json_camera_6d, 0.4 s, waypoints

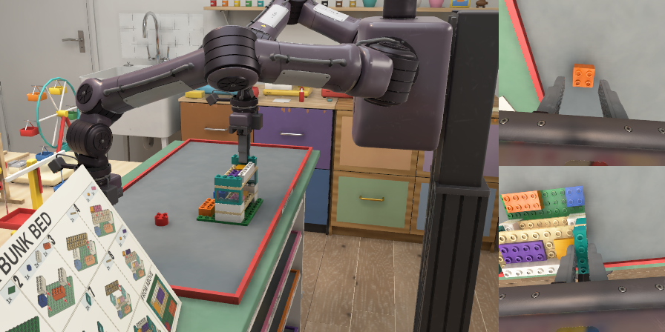R -13 -24 1337, 0 95 31, 27 -30 92, 14. L -305 144 1058, 0 95 32, 44 -29 85, 45. Base. Camera 530, 0 -95 -32
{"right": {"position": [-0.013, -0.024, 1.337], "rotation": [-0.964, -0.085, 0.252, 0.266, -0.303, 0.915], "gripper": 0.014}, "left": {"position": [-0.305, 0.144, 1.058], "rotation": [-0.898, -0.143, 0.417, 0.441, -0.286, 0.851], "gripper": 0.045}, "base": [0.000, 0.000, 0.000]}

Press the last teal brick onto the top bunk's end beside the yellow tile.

{"right": {"position": [-0.012, -0.022, 1.339], "rotation": [-0.967, -0.082, 0.241, 0.254, -0.302, 0.919], "gripper": 0.007}, "left": {"position": [-0.305, 0.144, 1.058], "rotation": [-0.898, -0.142, 0.417, 0.441, -0.285, 0.851], "gripper": 0.045}, "base": [0.000, 0.000, -0.001]}
